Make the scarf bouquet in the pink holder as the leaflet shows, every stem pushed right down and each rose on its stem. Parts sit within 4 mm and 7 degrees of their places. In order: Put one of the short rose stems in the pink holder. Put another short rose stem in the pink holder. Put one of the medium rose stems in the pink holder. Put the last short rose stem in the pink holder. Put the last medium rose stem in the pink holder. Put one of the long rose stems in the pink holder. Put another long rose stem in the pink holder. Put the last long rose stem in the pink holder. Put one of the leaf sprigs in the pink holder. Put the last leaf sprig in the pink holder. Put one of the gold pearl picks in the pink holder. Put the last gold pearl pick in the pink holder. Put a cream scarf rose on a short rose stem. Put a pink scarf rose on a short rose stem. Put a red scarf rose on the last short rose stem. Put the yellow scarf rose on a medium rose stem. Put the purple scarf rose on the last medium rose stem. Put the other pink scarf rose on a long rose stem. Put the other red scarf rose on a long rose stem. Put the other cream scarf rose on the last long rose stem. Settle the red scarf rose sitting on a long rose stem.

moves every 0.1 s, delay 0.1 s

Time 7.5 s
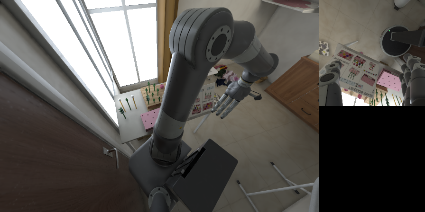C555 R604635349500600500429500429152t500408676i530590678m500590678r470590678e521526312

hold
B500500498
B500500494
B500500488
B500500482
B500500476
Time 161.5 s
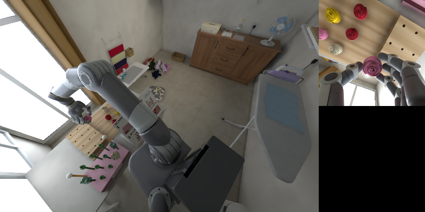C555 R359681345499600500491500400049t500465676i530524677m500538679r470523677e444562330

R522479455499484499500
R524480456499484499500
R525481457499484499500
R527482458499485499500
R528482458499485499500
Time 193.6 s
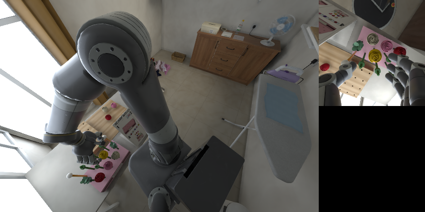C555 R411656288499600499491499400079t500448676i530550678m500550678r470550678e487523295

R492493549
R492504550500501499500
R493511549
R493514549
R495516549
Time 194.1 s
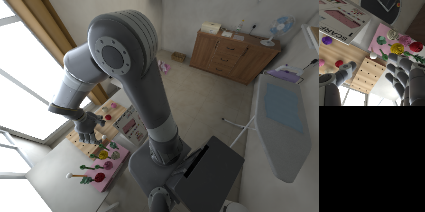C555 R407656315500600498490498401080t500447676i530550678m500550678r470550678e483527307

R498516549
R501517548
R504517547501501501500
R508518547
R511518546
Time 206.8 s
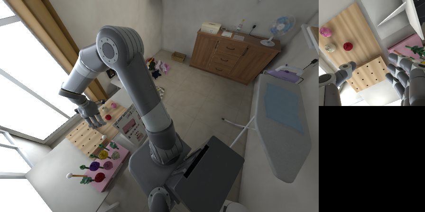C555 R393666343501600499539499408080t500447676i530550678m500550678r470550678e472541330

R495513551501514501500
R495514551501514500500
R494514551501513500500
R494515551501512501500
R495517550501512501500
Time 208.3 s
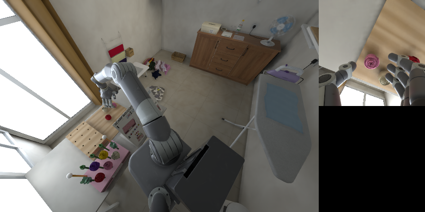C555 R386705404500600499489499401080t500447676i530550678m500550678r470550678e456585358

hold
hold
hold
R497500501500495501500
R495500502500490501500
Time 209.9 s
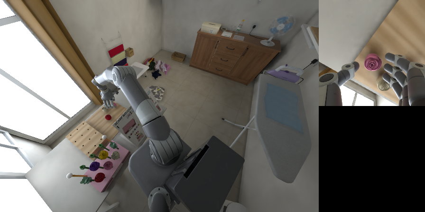C555 R384712405500600500506500400058t500458676i530539678m500539678r470539678e454592359

R500510499t500512500i500489500m500501500r500488500
R500505499t500498500i500489500r500488500
Ri500489500r500488500
Rt500502500i500501500m500496500r500501500
Rt500508499i500502500m500495500r500502500
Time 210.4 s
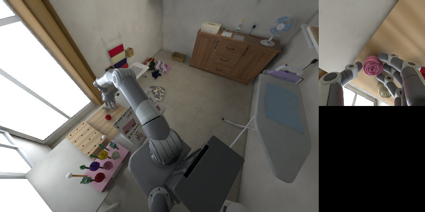C555 R384716405500600500506500400054t500461676i530523678m500539678r470522678e454594359

Rt500513498i500502499m500494500r500502499
Ri500499499m500493499r500499499
R500499500t500510498i500497499m500490498r500497499
R500493500i500496499m500489498
R500485499r500497499
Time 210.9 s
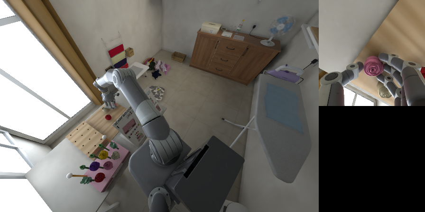C555 R384715405500600500506500400049t500466676i530525677m500539678r470524678e454593359

R501473496500501500500
R503465490500504500500m500489498
R504460482500510500500
R505460475500515500500
R506463469499517500500
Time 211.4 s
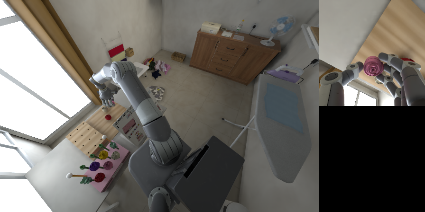C555 R385698399499600501495501400049t500466676i530525677m500538678r470524677e458575354

R508467464499518500500
R508471461499518499500
R508473458499518499500
R508476457499518499500
R508478457499517500500
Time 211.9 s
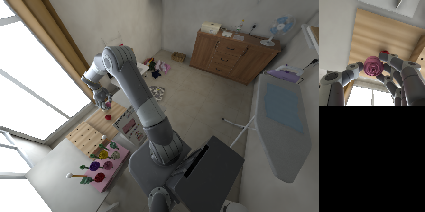C555 R390681378499600501461500408049t500466676i530525677m500538678r470524677e463553340

R508479456499517500500
R509479455498518499500
R509479456499518499500
R508479456499517500500
R508480456499517500500
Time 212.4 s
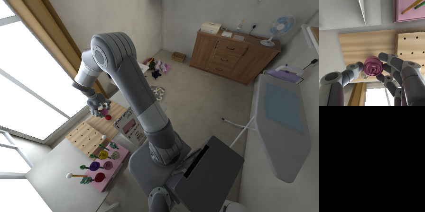C555 R395670354499600501433500426049t500466676i530525677m500538678r470524677e469538323

R509480456499518500500
R508479455499517500500
R508479456499517499500
R509480456499517499500
R509481456499517500500
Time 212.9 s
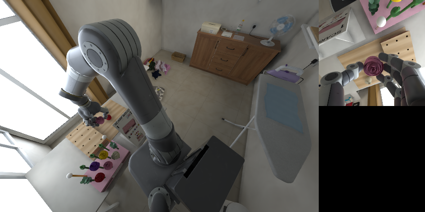C555 R399658330498600501412499453049t500466676i530525677m500538678r470524677e477528305

R509482455499518500500
R509485454499518500500
R508491454499517500500
R508498455499516499500
R507510465499511499500
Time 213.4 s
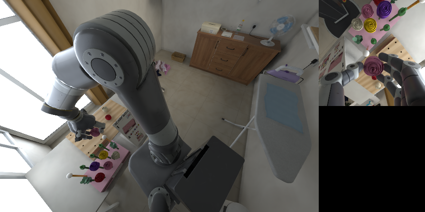C555 R405651304498600501401498485049t500466676i530525677m500538678r470524677e485523292

R504519478499506500500
R502518490
R501512498
R500505500
hold
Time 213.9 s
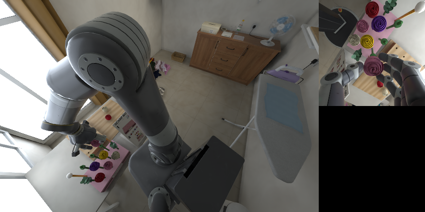C555 R407658296499600500400499494049t500466676i530525677m500538678r470524677e482524292

hold
hold
R500501500
R500503500i500498500m500488498r500499500
R499505499
R499505499
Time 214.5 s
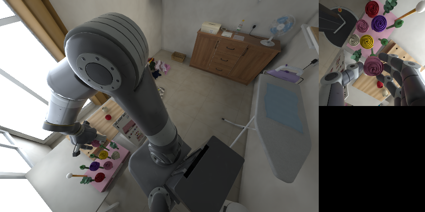C555 R406659295498600500400498493049t500466676i530525678m500538678r470524678e481524293

R499505499
R500506500
R500506500
R500505500
R501505500
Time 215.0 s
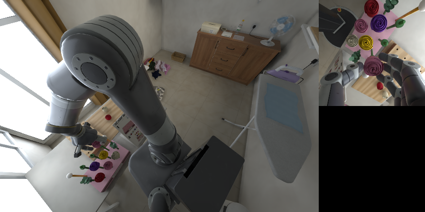C555 R406663295498600500400498493049t500466676i530525678m500538678r470524678e479525294

R501505500
R500505501
R500506501
R500506500
R500505500
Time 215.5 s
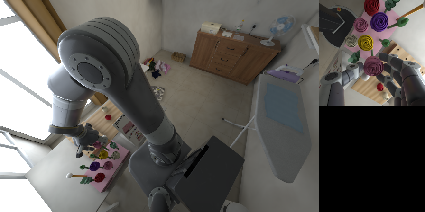C555 R406666295498600500400498493049t500466676i530525678m500538678r470524678e476526295

R501505500
R501505500
hold
hold
hold
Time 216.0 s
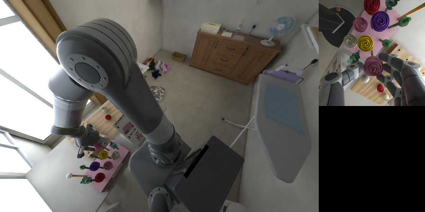C555 R406667295498600500400498493049t500466676i530525678m500538678r470524678e475526296

Rt500506499i500499500m500493499r500499500
Rt500501500i500499500m500499500r500499500
Rt500499500i500501500m500501500r500501500
Rt500497500i500503500m500502500r500503500
Rt500496500i500504500m500504500r500505500
Rt500494500i500510500m500506500r500509500
Rt500491500i500515500m500509500r500516500
Rt500493500m500505500
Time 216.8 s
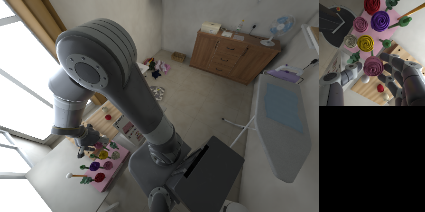C555 R406668295498600500400498493060t500461676i530532678m500544679r470531678e475527296

Rm500500499
Rm500495500
hold
Rm500497500
hold
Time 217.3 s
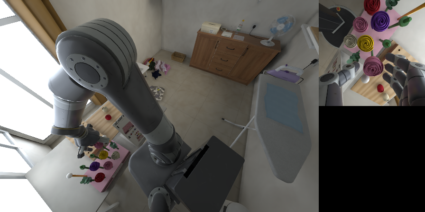C555 R406668295498600500400498493064t500455676i530542678m500543678r470542678e475527296

hold
R500493500t500493500i500507500m500506500r500507500
R500484500t500492500i500508500m500508500r500508500
R500472501
R499465505i500504500
R494471519
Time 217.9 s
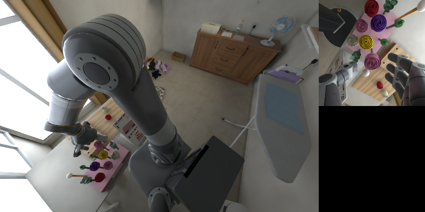C555 R406656296498600500400498493078t500448676i530549678m500550678r470550678e483524292

R488485533
R485505542
R485519545
R486526544e474515532
R486527543
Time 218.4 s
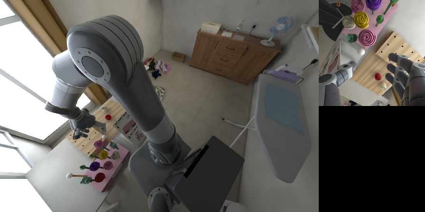C555 R398659318499600499400499493079t500448676i530550678m500550678r470550678e475528303

R486527543501501500500
R486527543
R486527542
R486527543
R486527543500500500500
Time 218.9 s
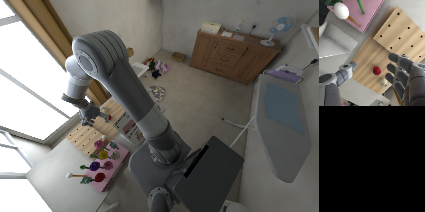C555 R390675341500600500400499494079t500448676i530550678m500550678r470550678e461540319

R486527543
R485528542
R486529541
R488533538
R489536532
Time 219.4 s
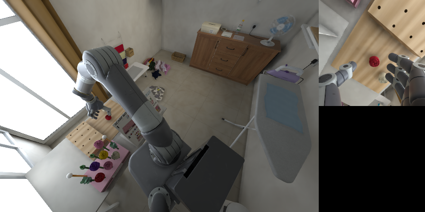C555 R383691364500600499400500494079t500448676i530550678m500550678r470550678e451558334

R493536521
R497532510
R498522503
R499512500
hold
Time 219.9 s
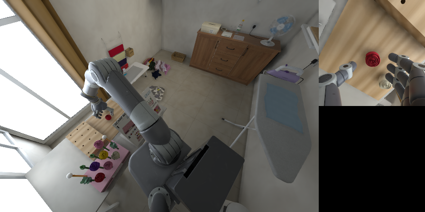C555 R380706370500600499400500494079t500448676i530550678m500550678r470550678e446569340

R500501499501500500500
hold
hold
R501507500t500504500i500496500m500496500r500496500
R501514500t500512500i500488500m500488500r500488500
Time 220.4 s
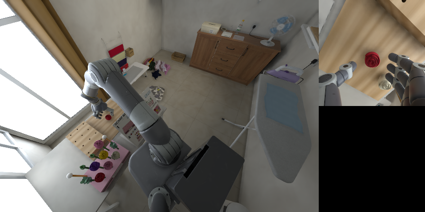C555 R380707370500600500400500494078t500448676i530550678m500550678r470549678e445570340

R500519500i500488500m500488500r500488500
R499518501t500512500i500488500m500488500r500488500
R500515500t500512500i500488500m500488500r500488500
R500510500t500512500i500488500m500488500r500488500
R501505500t500500499i500488500m500501500r500488500
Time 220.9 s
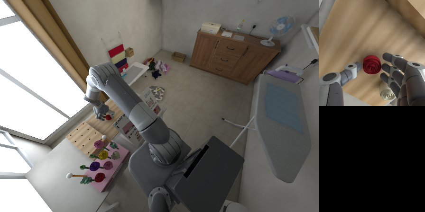C555 R380715370500600500400500494050t500462677i530531678m500536679r470531678e443575341

Rt500499499i500488500r500488500
Rt500504499i500501500m500497499r500501500
Rt500508499i500502499m500494499r500502499
Rt500512498i500501499m500492499r500502499
Rt500512498m500491499r500498499
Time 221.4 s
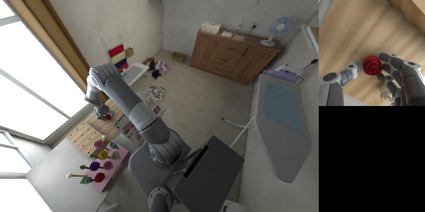C555 R380716370500600500400500494050t500464676i530526677m500537679r470526677e443575341

Rm500490498
R500494500m500488498
R500485499t500509498i500498500
R501472495i500498499
R502461490
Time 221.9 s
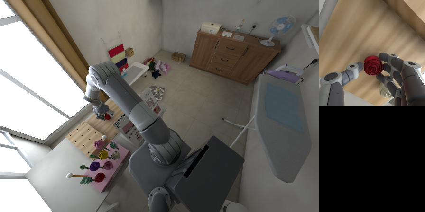C555 R381709369500600500400500494050t500465676i530525678m500538679r470524677e445570339

R503456482
R504456475
R505458469
R507461464
R507464460
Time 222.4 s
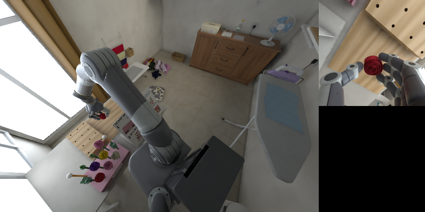C555 R383686355499600501400499494050t500465676i530525677m500538679r470524677e453551328

R507467458499500500500
R507470457
R508471456
R508471456
R508472455
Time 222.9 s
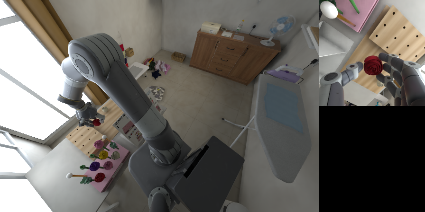C555 R388669331499600500400499494050t500465676i530525677m500538679r470524677e463537313

R508472455
R508472455
R508472455
R508473455499500500500
R508476454
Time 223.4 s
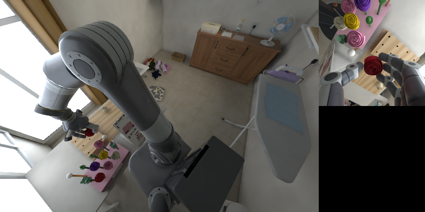C555 R392653306498600500400498494050t500465676i530525677m500538679r470524677e474527298

R508480453
R508490451
R508503454
R505517467
R503525483
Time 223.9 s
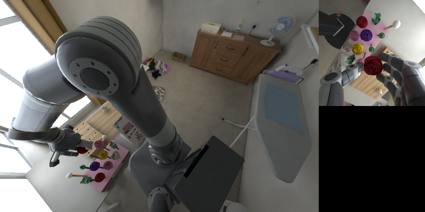C555 R397651282499600500400499494050t500465676i530525677m500538679r470524677e478525291

R501522494
R501513499
R501505500
hold
hold
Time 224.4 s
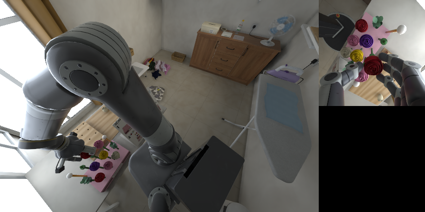C555 R397658280499600500400499494050t500465676i530525677m500538679r470524677e474526291

R500500500
R500502500
R500504500
R500505500
R501505500
R501505500
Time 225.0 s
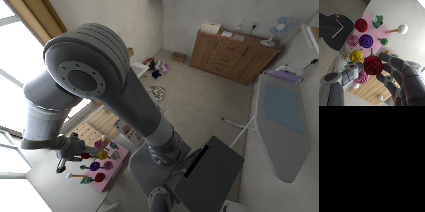C555 R397660280499600499400499494050t500465676i530525677m500538679r470524677e473527292

R500506500
R500506500
R500505500
R500505500
R501506501
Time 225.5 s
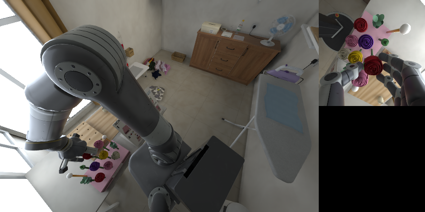C555 R397663280499600499400499494050t500465676i530525677m500538679r470524677e470528292

R501506501
R500505501
R500505500
R500505500
R500505500
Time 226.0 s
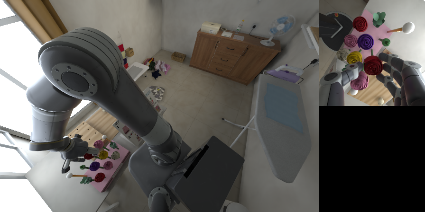C555 R397667280499600500400499494050t500465676i530525677m500538679r470524677e468529293

R500503500
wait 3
Rt500506499m500489498
Rt500502499i500499500m500496499
Rt500499500i500501500m500501500r500501500
Rt500498500i500502500m500502500r500502500
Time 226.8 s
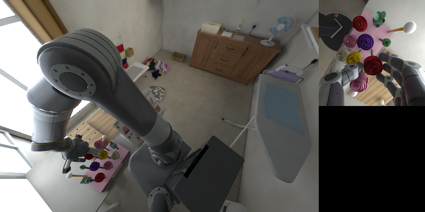C555 R397667280499600500400499494053t500464676i530526677m500540679r470524677e468529293

Rt500497500i500504500m500503500r500504500
Rt500496500i500505500m500504500r500505500
Rt500491500i500514501m500509500r500516501
Rt500493500i500513501m500505500
Rm500500499r500512501
Ri500505500m500496499
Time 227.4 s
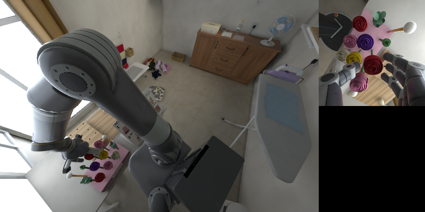C555 R397667280499600500400499494067t500456676i530540678m500546679r470540678e468529293

hold
hold
hold
hold
hold
R500494500t500492500i500508500m500507500r500508500
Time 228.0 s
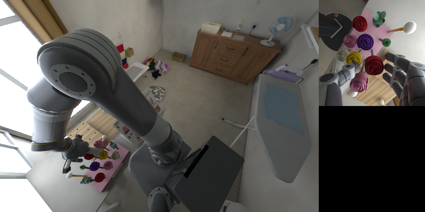C555 R397667280499600500400499494064t500456676i530542678m500543678r470542678e468529293

R500485500r500509500
R501473501i500507500m500507500r500507500
R500465504
R495468518500498500500t500498500
R490479533500495500500
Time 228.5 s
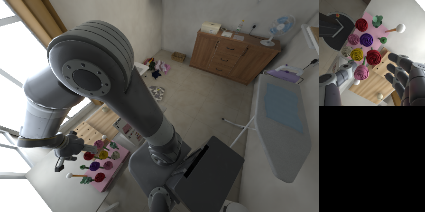C555 R396653284498600500400498493079t500448676i530550678m500550678r470550678e477525292

R488497542500494499500
R487512546500493499500
R486519546500491500500e480513528
R486521545500490500500
R487522545501490500500
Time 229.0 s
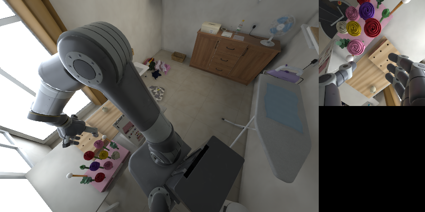C555 R389658308499600499403499477080t500448676i530550678m500550678r470550678e469530304

R488521545501489500500
R488521545501488500500
R487521545501488501500
R487521545501488501500
R487521545500488500500
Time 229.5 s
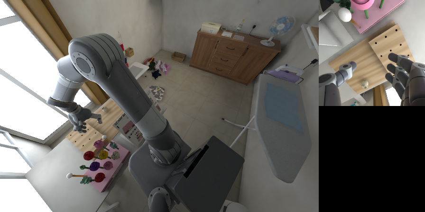C555 R382670333500600499410499456080t500448676i530550678m500550678r470550678e459541319

R487521545500488500500
R487521545501488501500
R487521545501488501500
R487521544501488501500
R487521544501489501500
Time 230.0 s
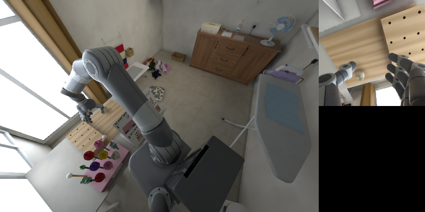C555 R374682358500600499423499436080t500448676i530550678m500550678r470550678e452557334

R487521545501490501500
R487521545501490501500
R487522545501491500500
R487523544501492500500
R488524540501493501500
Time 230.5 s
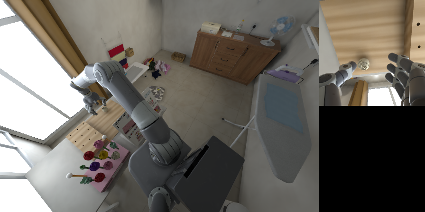C555 R367694383501600499437500423080t500448676i530550678m500550678r470550678e445579346

R491525530501495501500
R495525518
R497519507501499501500
R499511502
hold
